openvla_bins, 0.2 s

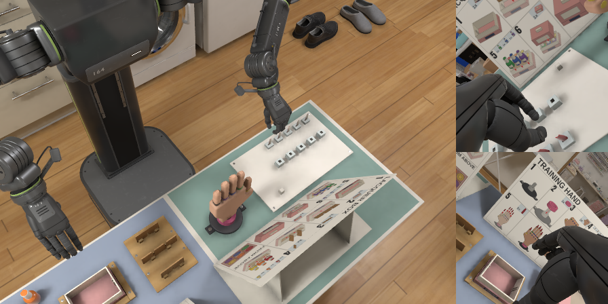R -343 167 865, -4 53 85, 62 68 -39, 81, tips 13 -10 103, 18 89 104, 3 90 105, -11 90 102, -24 88 86. L 131 -68 1204, -4 54 84, -62 -68 40, 4, tips 13 -27 103, 13 -50 104, 5 -37 62, -8 -34 55, -18 -32 50. Base. Camera 1880, 4 -53 -85

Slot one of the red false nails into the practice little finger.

128 128 128 128 128 128 255 128 128 128 128 128 128 128 128 128 128 128 128 128 128 128 129 137 146 128 128 128 27 128 131 129 128 124 129 128 128 128 127 128 129 128 128 128 128 128 128
